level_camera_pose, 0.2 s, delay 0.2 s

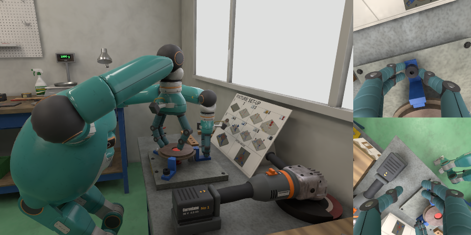R -17 235 592, 0 100 0, -86 0 51, 37, tips 0 -28 145, 12 27 146, -12 27 146. L 123 395 888, -1 100 0, -8 0 -100, 25, tips 0 20 145, 12 -22 147, -12 -22 146. Base. Camera 455, 0 26 97, 100 1 0
R496559398500600500414500551037t500500500i500500500m500500500 L531599472499600500492500400025t500500500i500500500m500500500 B500500500

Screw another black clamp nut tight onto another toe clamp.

Rt500501500m500499500 L531598472500600499525500403024t500499500
